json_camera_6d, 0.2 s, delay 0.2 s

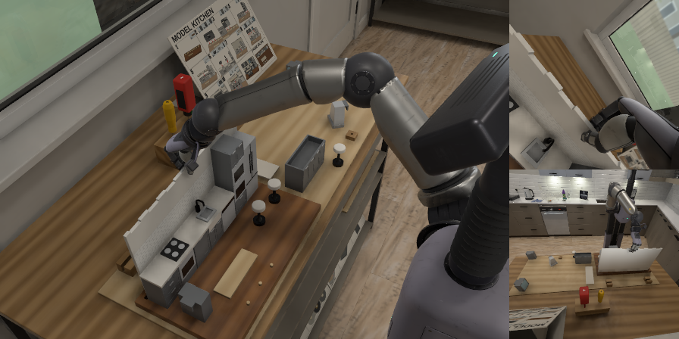R -153 0 1084, 12 67 73, -87 -29 40, 2, tips 11 29 104, 15 44 105, 2 44 105, -11 44 103. Base. Camera 993, -4 -72 -69
{"arm": {"position": [-0.153, 0.000, 1.084], "rotation": [-0.478, 0.686, -0.549, -0.871, -0.287, 0.399], "gripper": 0.002, "thumb": [0.011, 0.029, 0.104], "index": [0.015, 0.044, 0.105], "middle": [0.002, 0.044, 0.105], "ring": [-0.011, 0.044, 0.103]}, "base": [0.000, 0.000, 0.000]}

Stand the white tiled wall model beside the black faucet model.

{"arm": {"position": [-0.153, -0.001, 1.083], "rotation": [-0.542, 0.674, -0.502, -0.833, -0.350, 0.429], "gripper": 0.000, "thumb": [0.013, 0.056, 0.091], "index": [0.016, 0.034, 0.101], "middle": [0.004, 0.035, 0.100], "ring": [-0.010, 0.038, 0.100]}, "base": [0.000, 0.000, 0.000]}
